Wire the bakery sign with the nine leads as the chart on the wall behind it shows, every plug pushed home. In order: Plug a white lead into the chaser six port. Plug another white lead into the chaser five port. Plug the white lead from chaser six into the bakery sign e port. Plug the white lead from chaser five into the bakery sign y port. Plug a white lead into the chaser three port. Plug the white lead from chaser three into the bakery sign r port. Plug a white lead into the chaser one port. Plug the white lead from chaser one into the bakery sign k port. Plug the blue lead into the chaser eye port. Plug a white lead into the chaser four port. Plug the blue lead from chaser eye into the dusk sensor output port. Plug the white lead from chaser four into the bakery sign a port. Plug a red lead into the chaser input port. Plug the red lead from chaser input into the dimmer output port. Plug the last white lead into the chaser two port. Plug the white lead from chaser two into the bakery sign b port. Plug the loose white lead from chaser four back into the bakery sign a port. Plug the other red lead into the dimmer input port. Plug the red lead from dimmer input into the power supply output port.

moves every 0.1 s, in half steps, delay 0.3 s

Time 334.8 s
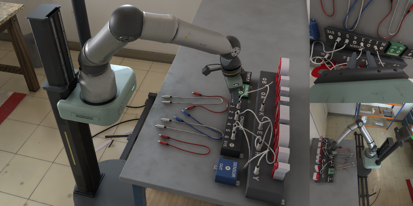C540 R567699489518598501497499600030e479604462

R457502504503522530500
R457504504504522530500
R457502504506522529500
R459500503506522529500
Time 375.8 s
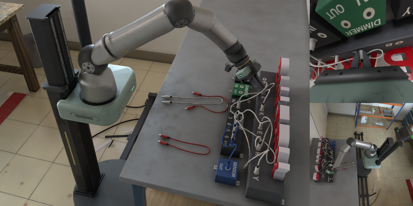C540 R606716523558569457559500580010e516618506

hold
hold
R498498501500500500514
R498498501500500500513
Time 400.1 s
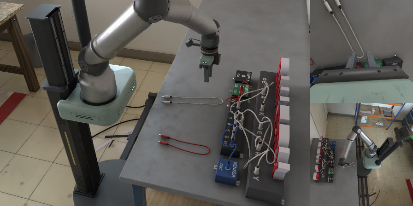C540 R548710537499600500537500593030e495602483

R453506489509486533500e515540466
R453510489507486531500e519542472
R451516487507486531500
R448522486505486532500
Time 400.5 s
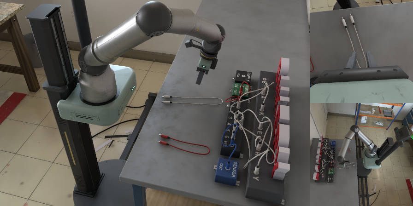C540 R539710535476597507527500596030e497609475

R446528484505486532500
R447532484503486532500
R447534482503488532500e525552486
R454530486501490527500e521548488
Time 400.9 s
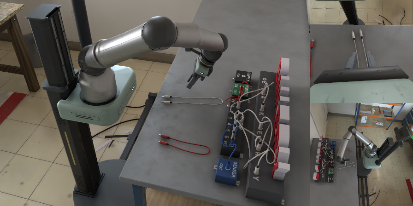C540 R527713532453588508516500599030e501618470

R468522489501492518500
R479512493501494510500
R491506496500498506500
R496502499
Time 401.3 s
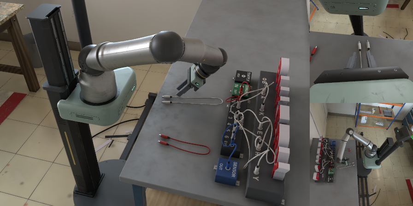C540 R516720528434575505507500600030e506628467

hold
hold
hold
R487510499500498500491
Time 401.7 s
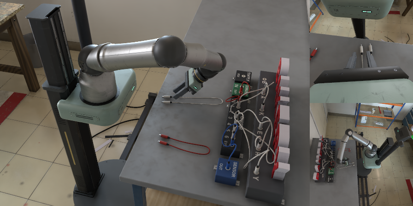C540 R513722527429571503505500600030e508631467

R473522499
R465530502
R467534501
R477532500
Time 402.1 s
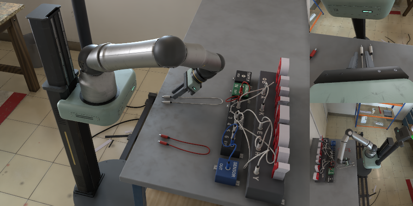C540 R511724527429571502504500600021e508631467

R488524501
R496516501e503514495
R498508501
R500504500
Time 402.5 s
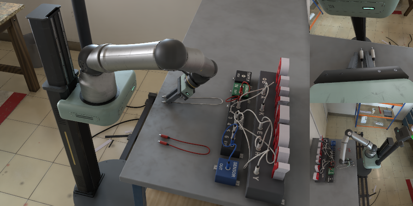C540 R505731528429571503504500600021e508633466

hold
R500500500
R500500500500502500479
hold
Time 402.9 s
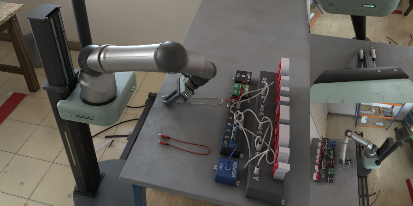C540 R505732528429571502504500600021e509635465

R500500500500500500500
hold
hold
hold
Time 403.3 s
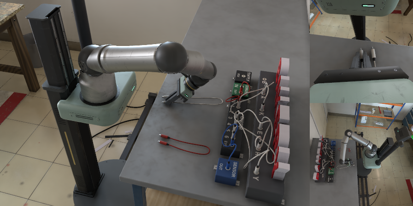C540 R505732528429571503504500600011e509635465

R504480499501502496500
R512460499499504490500
R524450495498506480500
R535448492498510471500e449432490
R542462486497512468500e449440488
R548480480495512468500e457452496
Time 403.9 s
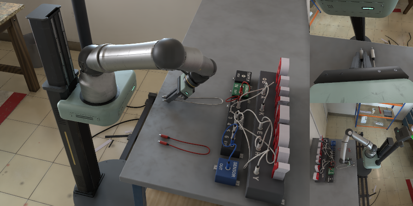C540 R506728528432573504506500600011e506631465

R550488479495512468500e461456501
R550488479494512466500e461456503
R550486479494512466500e462456507
R552486479493512467500e465458510
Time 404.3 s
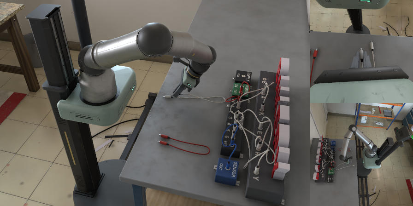C540 R514720525449586506513500599011e496617464

R552486479491512467500e468460513
R550486477491512467500
R552486477490512465500
R552486477490512465500
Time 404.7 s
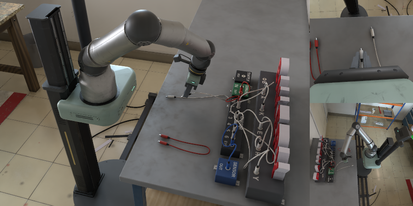C540 R527717520475597506523500597011e488608465

R549486475489512468500
R549484475487512468500e482466538
R552482477487512468500e487468543
R551482475487512468500e491468548
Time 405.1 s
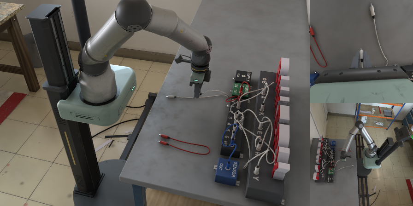C540 R538714515501600499532500595011e482599471

R550482473485512469500e496472551
R551482475485512469500e502480549
R554486476485512469500e512490540
R557490475483512470500e523502531
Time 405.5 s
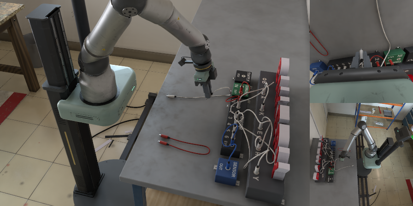C540 R549710510524596489541501591011e479592480

R564496475483512470500e537514519
R566502475481512470500e549528505
R558516479485510475500
R549532484488508481500
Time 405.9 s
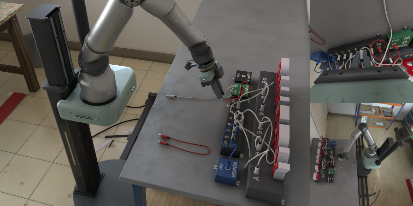C540 R561707504543587475549501587011e482590489

R531540491493504490500
R515538496497502497500
R503526497
R499514498
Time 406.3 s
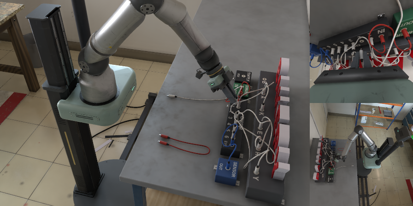C540 R574711500556574462556500583011e493598488

R500504500
R500502500
hold
hold
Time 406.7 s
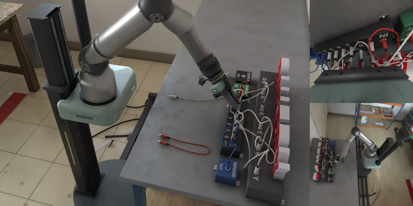C540 R576717499557573461556501583011e498603487

R500506500
R500510500501500498500
R500514500
R500514500
R500516500
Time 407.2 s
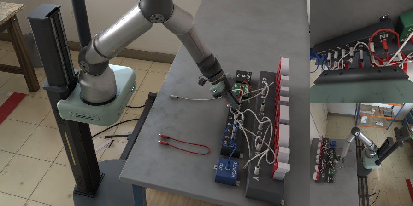C540 R576717499556573461556501583011e499604487

R500520500
R500520500
R500520500
R500514500
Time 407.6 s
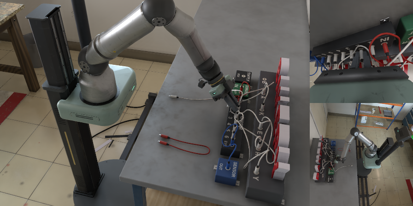C540 R576720499557572461556500583011e500606486

hold
R500506500
R500500500
R500498500
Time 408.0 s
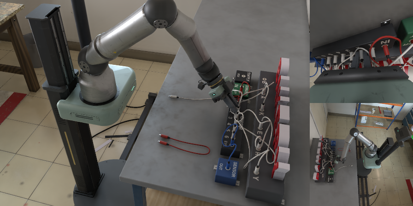C540 R575721499558571460556500583011e502607486

hold
hold
R500498500500500500514
R500498500500500500512
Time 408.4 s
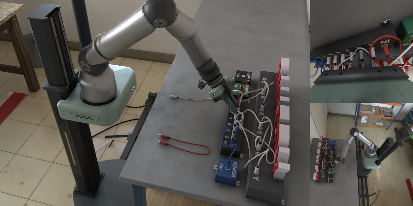C540 R576721499557572461556500583011e501606486

hold
hold
R495490504
R488472508501500502500
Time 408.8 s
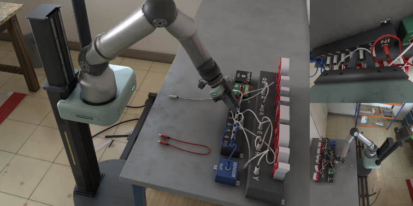C540 R576721499557572461556500583023e501606486

R472454518504498505500
R455440532508496512500
R446446536512494521507
R448466538518492528500
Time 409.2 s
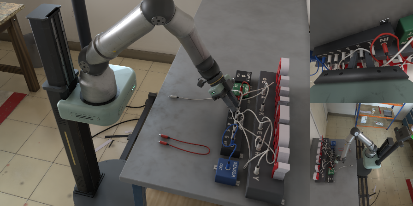C540 R574718500557573461556500583023e499604487

R457486533520492532500
R463500529520490532500e481498476
R466508526520490532500e492512459
R465508525518492532500e501520452
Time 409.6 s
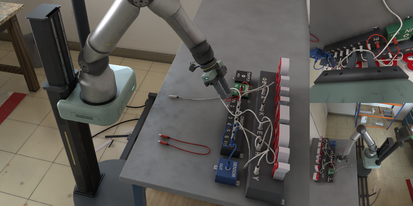C540 R564707507547583471553500585030e485591491

R464508525518490532500
R464506525518490532500
R463506523516490535500
R462506526514490535500
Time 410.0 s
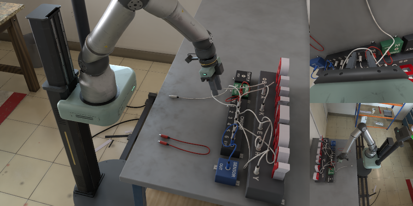C540 R556708513527595486547500588030e483592485

R461506524514490533500
R457506525514490535500e527544465
R453506524513490538500e530546468
R457504523512490536500e533546476
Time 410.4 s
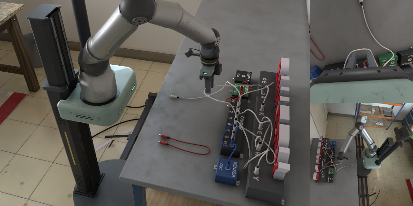C540 R549709518506600498541500591029e486599475

R463506523512490534500
R463512523512490534500
R462518526510490535500
R458526527511490537500
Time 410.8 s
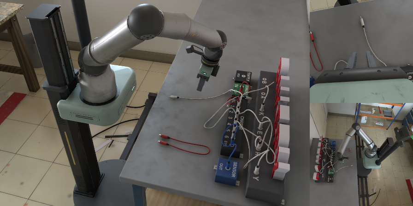C540 R539710524477597508534500594030e492608469

R455534525508492535500e547564497
R457540525507492533500
R463536523506492529500
R471528517505494524500
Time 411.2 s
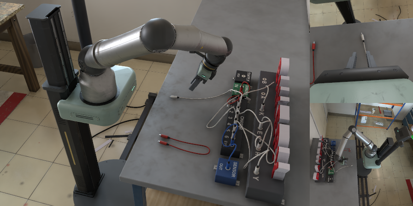C540 R532713529455588513527500596030e501619468

R482516511504496513500
R491508507502498506500
R496504501
R498502501501500502500
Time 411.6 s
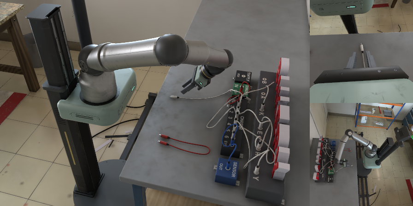C540 R522721534433573514521500598030e509632469

hold
hold
R488510501500496500491
R476522503500492500500
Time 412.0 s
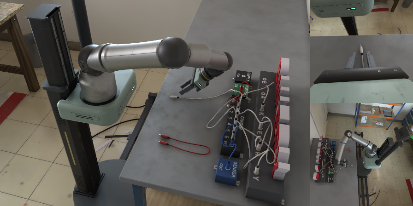C540 R521722535431571514520500598030e511633469

R468530505500490500500
R469532507500492500500e508518500
R478530504500494500500
R488524501
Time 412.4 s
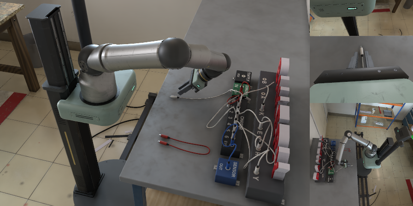C540 R518725535430570512517500598021e511634469

R494516502
R498508501
R502504499
hold
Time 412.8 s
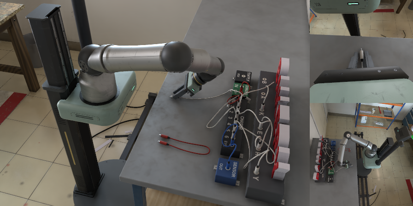C540 R513731536430570509513500599021e513638470

hold
R500500500500500500479
hold
hold
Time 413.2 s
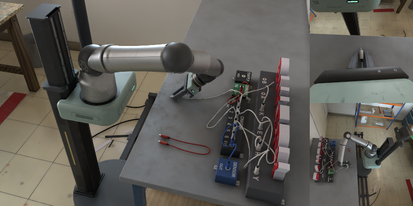C540 R513732536430570509513500599021e513639470

hold
hold
hold
R502482499499500496500
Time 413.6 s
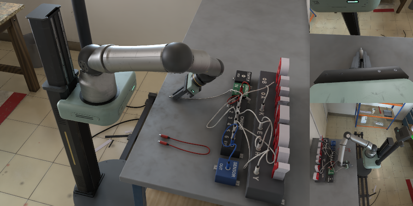C540 R513732536430570509513500599010e513639470

R508462500499500490500
R520444503497502482500e472444498
R533434505497504476500
R543442513496504472500
R549456517496506470500
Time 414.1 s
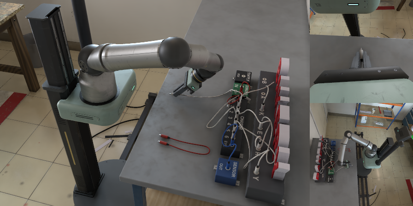C540 R515727536434574509513500599010e511634470

R554464522495508468500
R556466519494508466500e478454523
R556466519493508467500e478456525
R556466519493508467500
